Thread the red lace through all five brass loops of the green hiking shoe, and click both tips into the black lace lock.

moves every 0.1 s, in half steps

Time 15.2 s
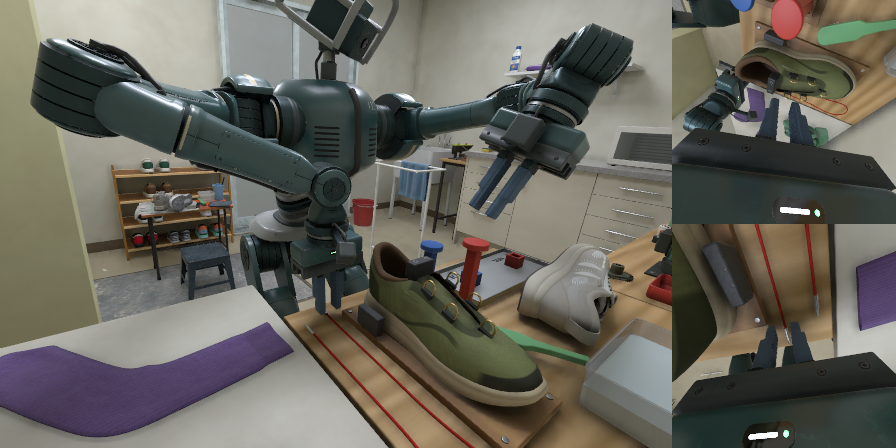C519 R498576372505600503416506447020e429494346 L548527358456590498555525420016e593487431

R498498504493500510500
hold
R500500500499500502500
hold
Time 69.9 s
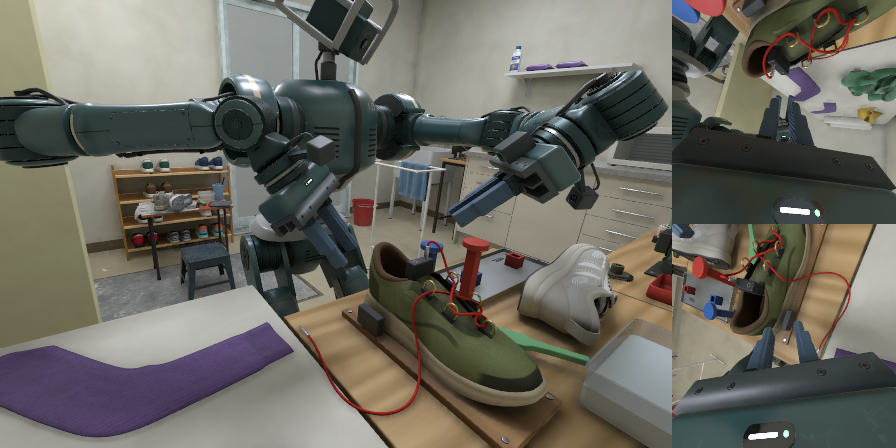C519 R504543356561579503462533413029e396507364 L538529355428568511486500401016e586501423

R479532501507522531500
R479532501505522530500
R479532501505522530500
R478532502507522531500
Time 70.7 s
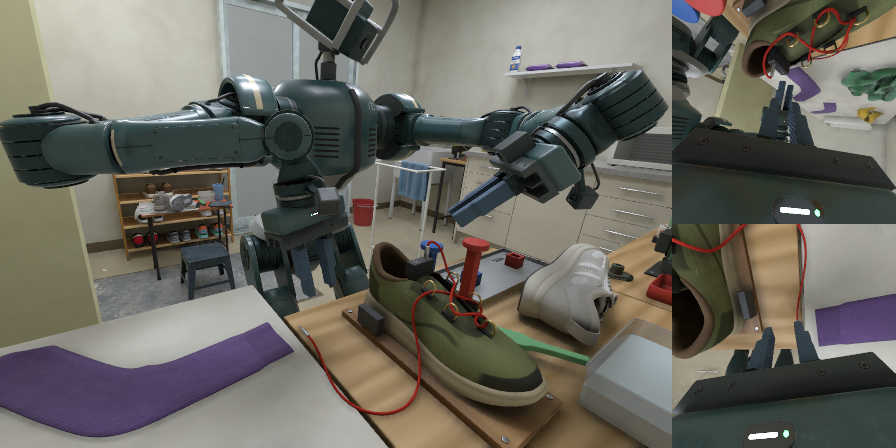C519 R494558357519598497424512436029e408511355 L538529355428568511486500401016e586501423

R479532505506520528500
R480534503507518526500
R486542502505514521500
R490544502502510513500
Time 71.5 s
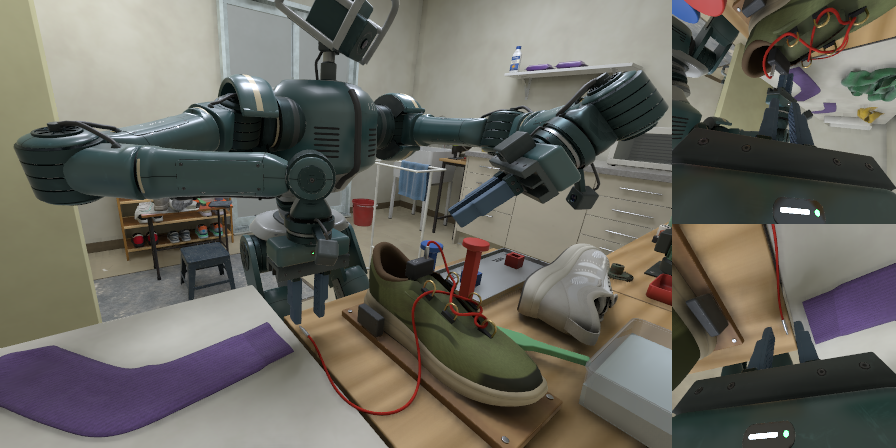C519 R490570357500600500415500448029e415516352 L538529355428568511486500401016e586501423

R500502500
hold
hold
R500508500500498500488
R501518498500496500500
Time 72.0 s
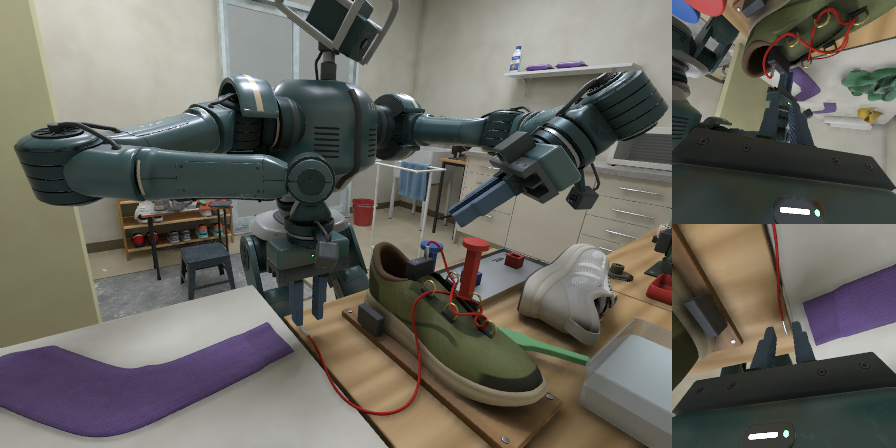C519 R490572357500600500415500447019e415516352 L538529355428568511486500401016e586501423

R503528499500494500500
R503532499500494500500
R501530498
R500522500500498500500
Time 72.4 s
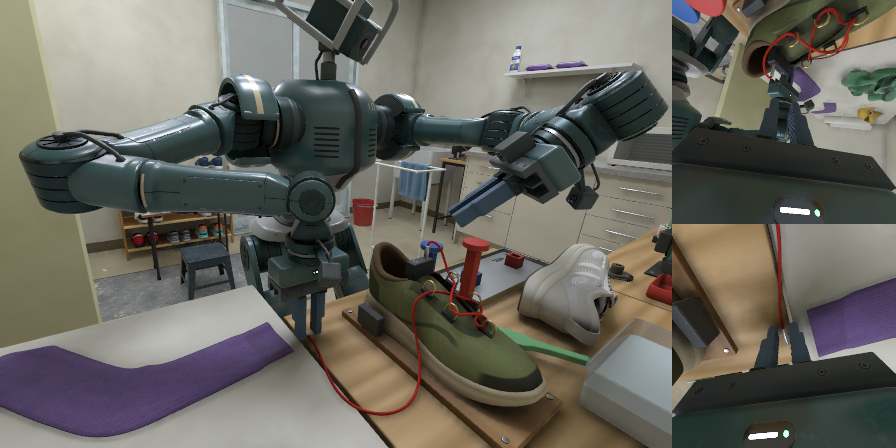C519 R491577357500600500417500444017e415518353 L538529355428568511486500401016e586501423

R500514500
R500510500
hold
hold
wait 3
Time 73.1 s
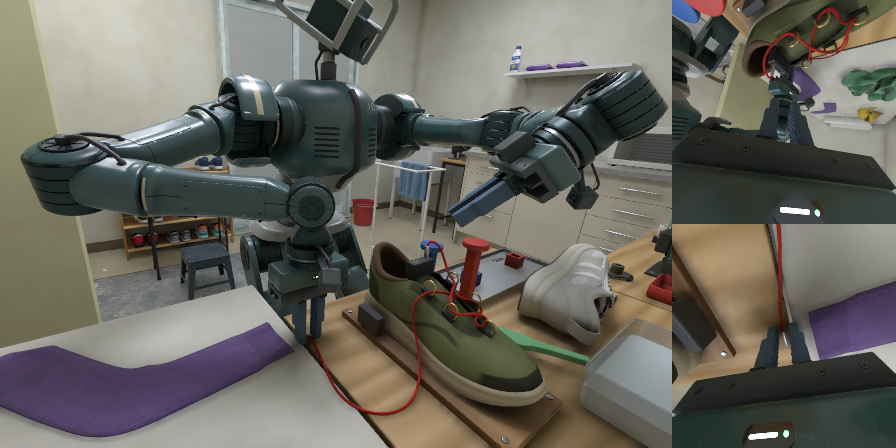C519 R491579357500600500417500444017e416519353 L538529355428568511486500401016e586501423

R500502500
R500500500500500500484
hold
hold
hold
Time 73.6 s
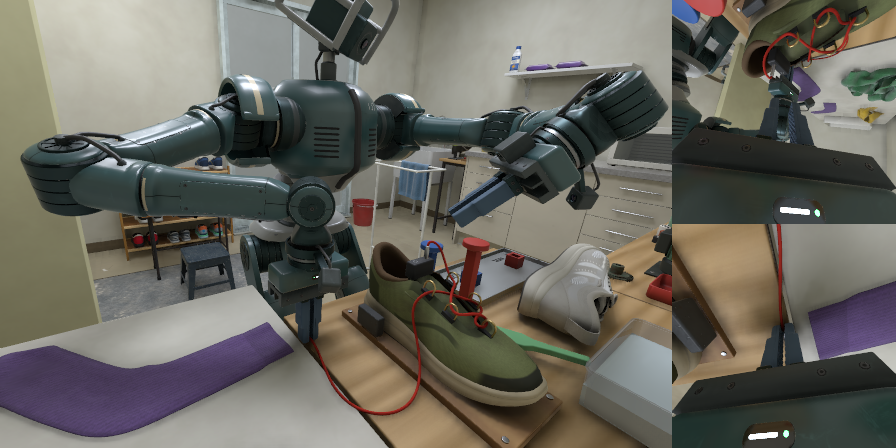C519 R491579357500600500417500444005e416519353 L538529355428568511486500401016e586501423

hold
hold
R500490500
R500478500
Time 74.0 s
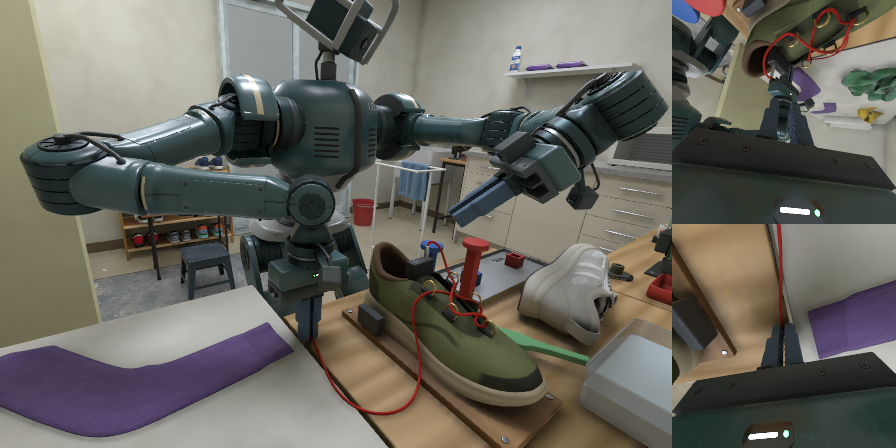C519 R491578357500600500417500444005e416519353 L538529355428568511486500401016e586501423

R503462499
R503452499499498497500
R507448499497492489500
R513450498497486480500
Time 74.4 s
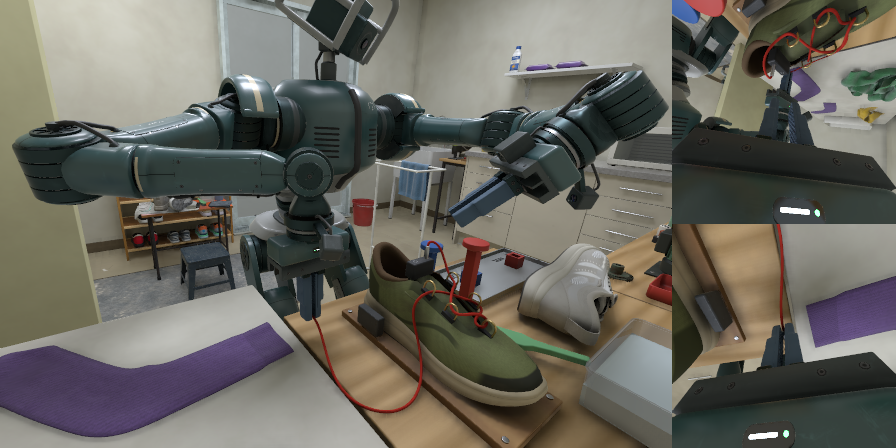C519 R492568357506600498420504441005e414516353 L538529355428568511486500401016e586501423

R518454496497482476500
R519458494494478472500
R520458497493478469500
R520458497494478468500
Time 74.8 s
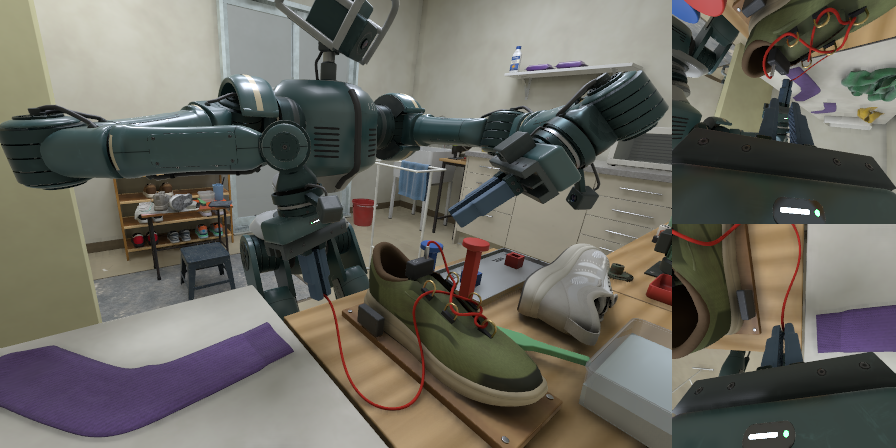C519 R496558356527596497432517429005e407512356 L538529355427568511486500401016e586501423

R520460497496478469500
R519460494495478470500
R520460497493478469500
R520458497493478469500
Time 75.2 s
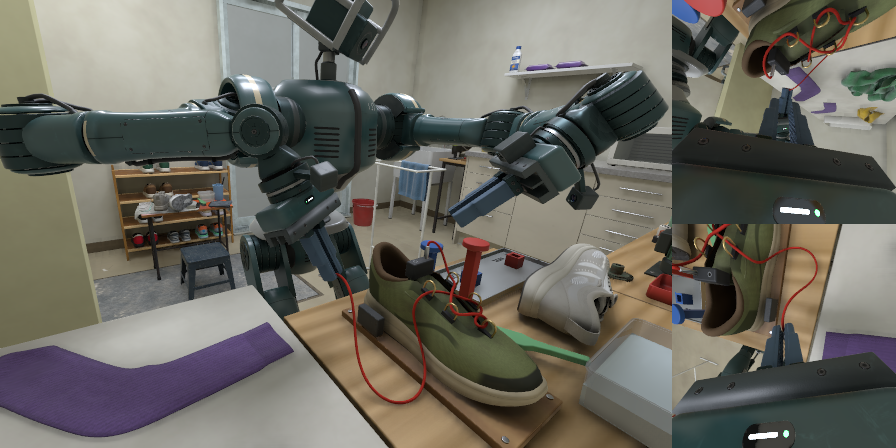C519 R500551355545589499447526419005e400509361 L538529355427568511486500401016e586501423

R520458497494478468500
R521460495496478469500
R520464497495478470500
R522468498493478469500
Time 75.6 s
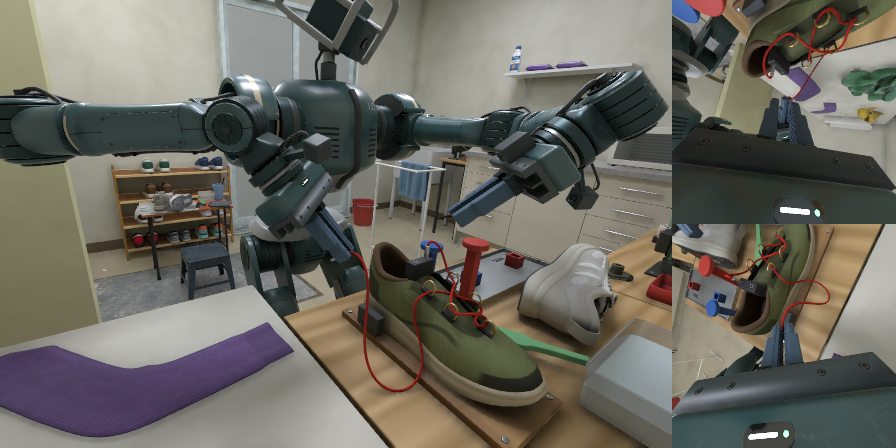C519 R504541355566575506471533410005e395507365 L538529355427568511486500401016e586501423

R522476500493478469500
R526484502493478469500
R528488503493478469500
R527492505493476469500
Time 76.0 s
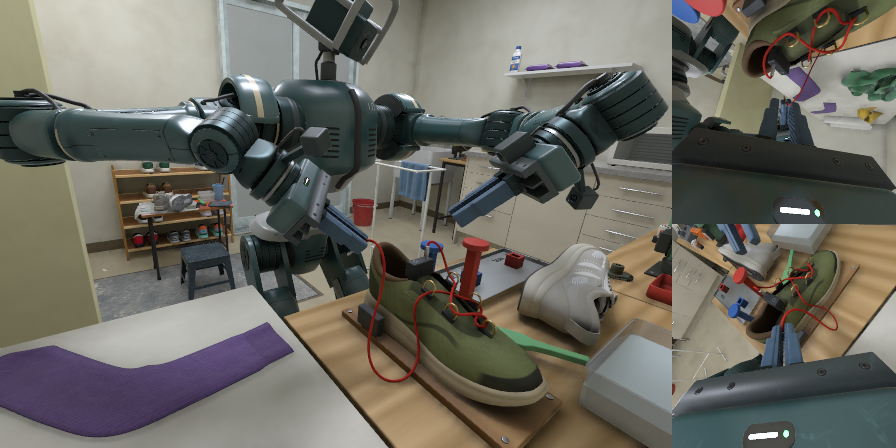C519 R510538355580558515494533406005e393507366 L538529355428568511486500401016e586501423

R527492505493476469500
R527490505493478469500
R527490505493478469500
R529492506494478468500
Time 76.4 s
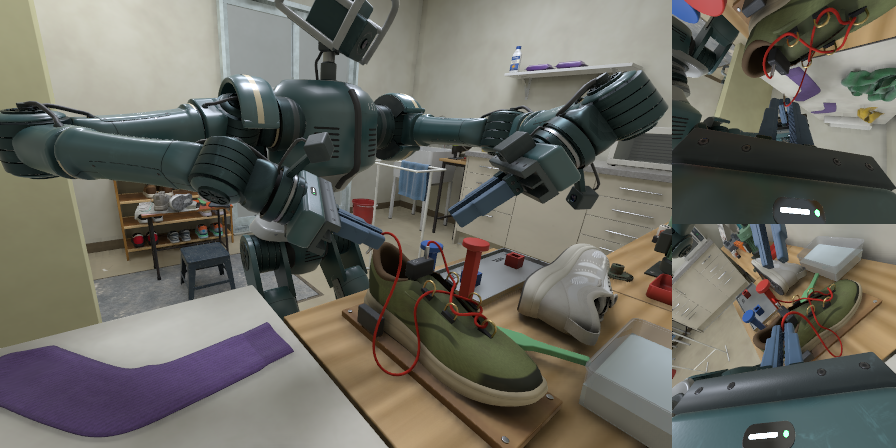C519 R516536356588540527517527405005e395511365 L538529355428568511486500401016e586501423

R529492506494478468500
R527490505493476469500
R526490507493476469500e533538484
R528490508493478469500e535538484
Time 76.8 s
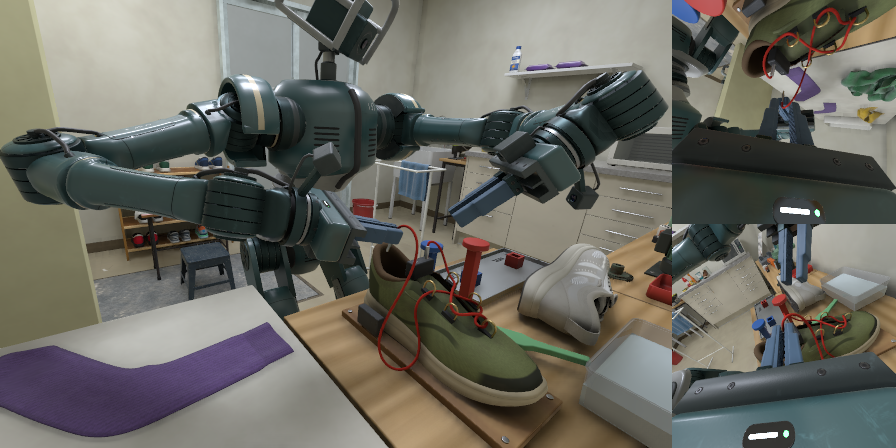C519 R522533357589520541538517409005e401519361 L538529355428568511486500401016e586501423

R529490506493478469500
R527492505495478470500
R524496506496480473500
R521502507496484478500
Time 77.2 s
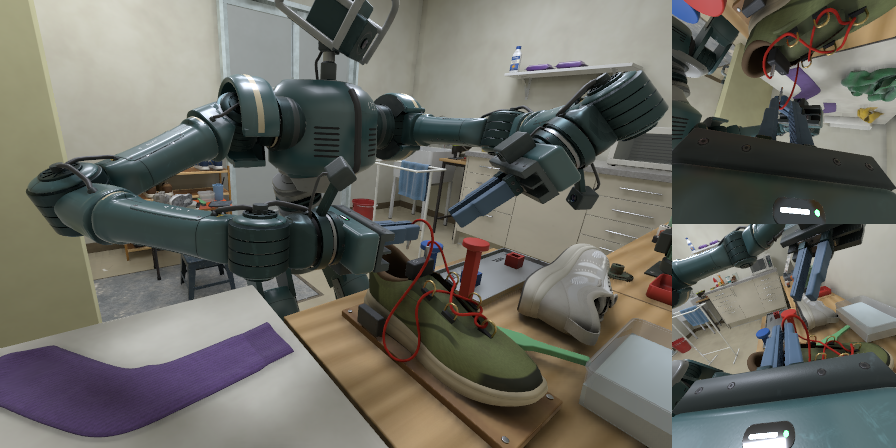C519 R527532358584504554553504416005e410528359 L538529355428568511486500401016e586501423

R519512507496490487500
R514522507498496495500
R508520506
R503512504500500500500
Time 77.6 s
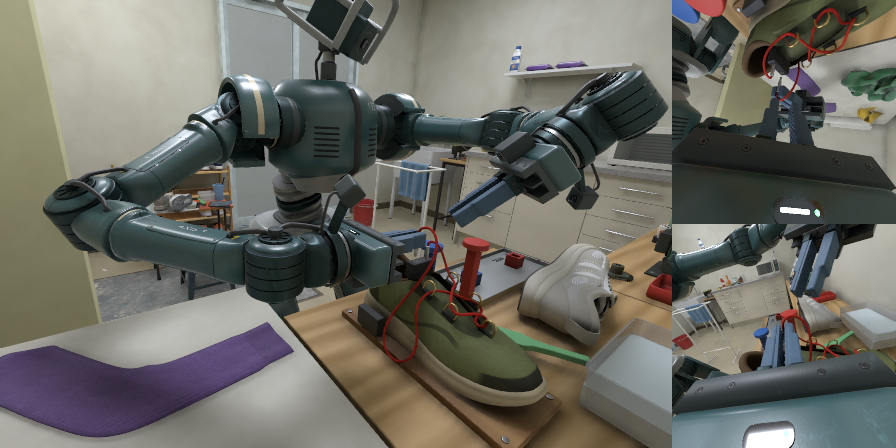C519 R530535360583500556556500417005e414533358 L538529355428568511486500401016e586501423

R502506501
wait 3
R500500500
hold
hold
R500504500
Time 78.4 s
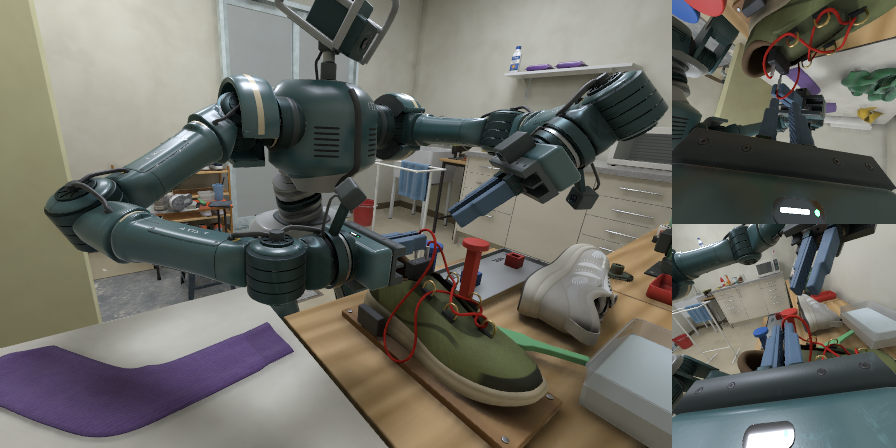C519 R530536360583501556556500417005e415534358 L538529355428568511486500401016e586501423

R498506499
R498510499
R501512498
R500512500
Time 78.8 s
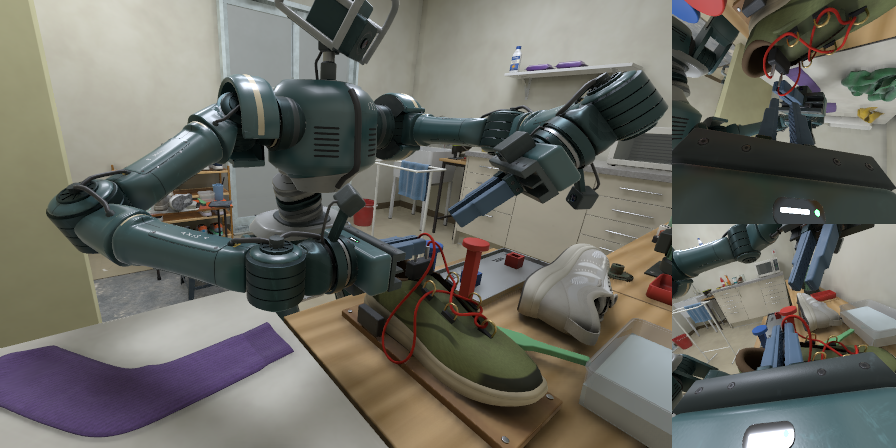C519 R530538359583500556556500417005e415534359 L538529355428568511486500401016e586501423

R500512500
hold
R499508502
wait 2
R499512502
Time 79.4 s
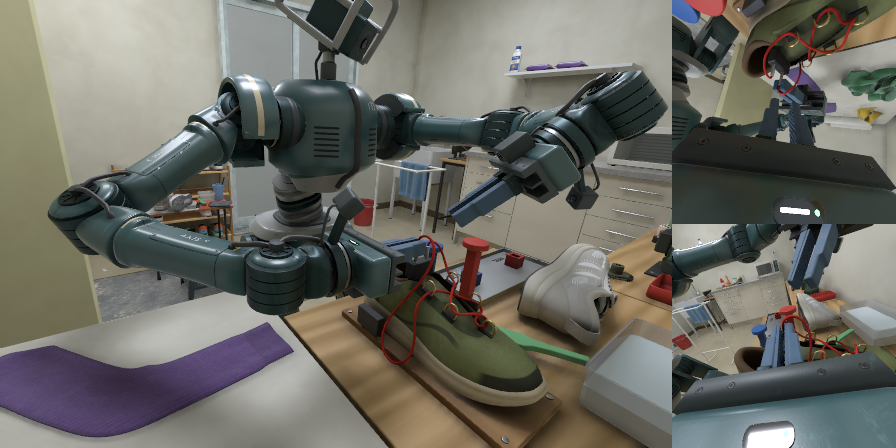C519 R530538359583500556556500417005e415535359 L538529355428568511486500401016e586501423

R499514502
R499518502
R499520502
hold
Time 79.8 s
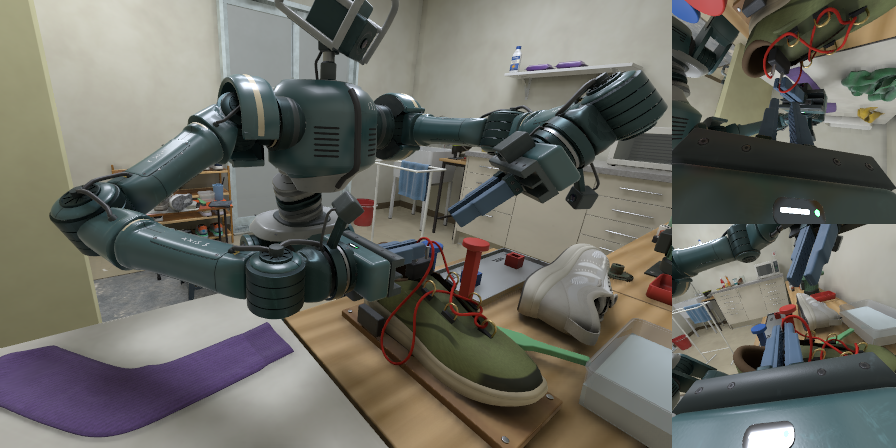C519 R530539359583499556556500417005e415536359 L538529355428568510486500401016e586501423

hold
hold
R499508502
R499502502498498504510
R499500502499498502507
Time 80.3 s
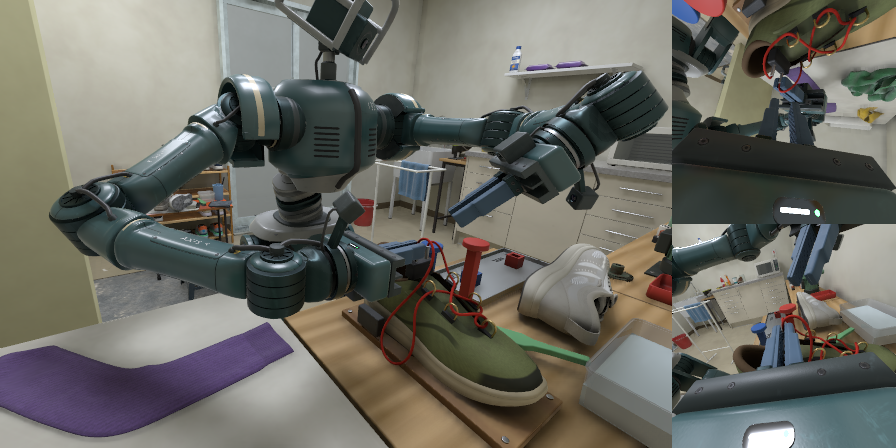C519 R530539360583500556556500417009e415536359 L538529355428568511486500401016e586501423

hold
hold
R500498500
R502492501
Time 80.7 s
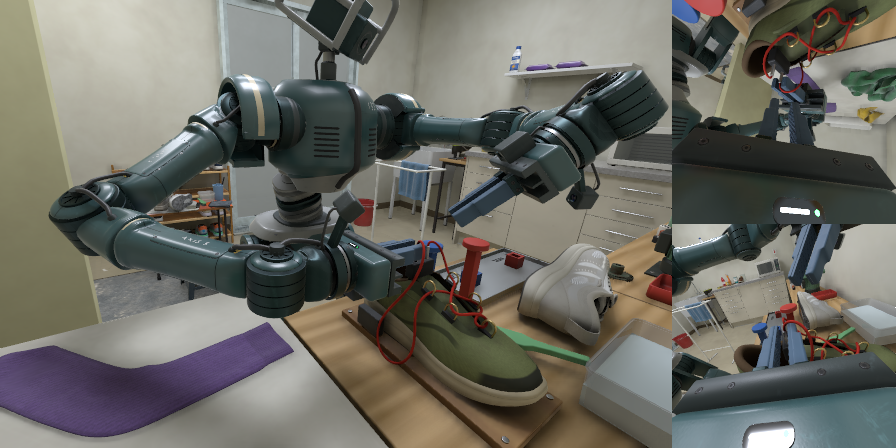C519 R530539360583500557557500417012e415535359 L538529355428568511486500401016e586501423

R504484502
R505480503
R504480502
R502488501
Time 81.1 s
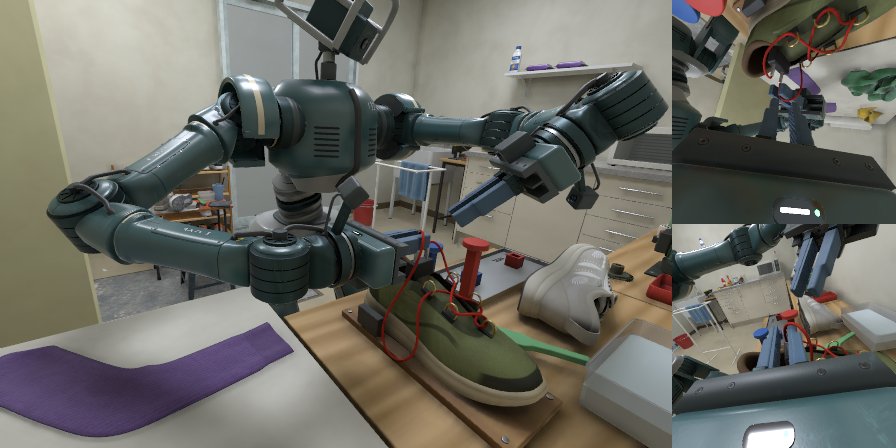C519 R531535360582500557557500418012e415534358 L538529355428568511486500401016e586501423

hold
hold
R500500500500500500488
hold
